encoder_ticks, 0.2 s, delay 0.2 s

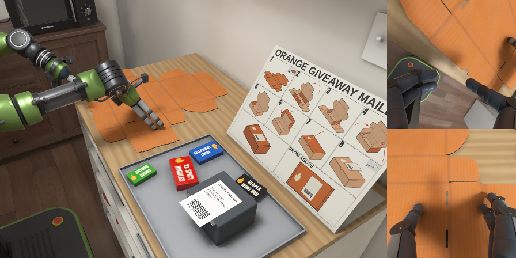R joints -5 -5 99 39 -66 75, 540 -130 23, 51 -4 -86, 0 -100 5, 116, tips 0 -66 149, 12 74 147, -12 61 151. L joints -20 -29 118 43 -41 121, 361 48 41, 29 -23 -93, 50 -79 35, 47, tips 0 33 130, 12 -32 130, -12 -32 130. Torso joints 731. Base. Camera 234 -932 624, 41 67 -62, 86 -51 1
1993,1987,3170,2492,1295,2905,116,0,-66,149,12,74,147,-12,61,151,1816,1716,3394,2540,1584,3420,47,0,33,130,12,-32,130,-12,-32,130,731,0,0,2048

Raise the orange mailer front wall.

1974,1966,3184,2470,1297,2918,125,0,-72,147,12,74,147,-12,67,149,1749,1679,3379,2545,1748,3537,47,0,34,130,12,-31,130,-12,-32,130,731,0,0,2048
